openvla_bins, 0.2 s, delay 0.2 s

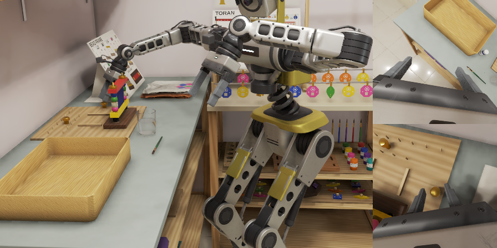R -343 -111 2132, -45 89 5, -42 -26 87, 47. L 43 -75 1379, -51 86 3, -40 -27 88, 110. Base. Camera 591, -4 -95 -31

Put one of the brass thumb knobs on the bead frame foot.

128 131 129 128 128 128 109 128 128 128 128 128 128 255 128 128 128
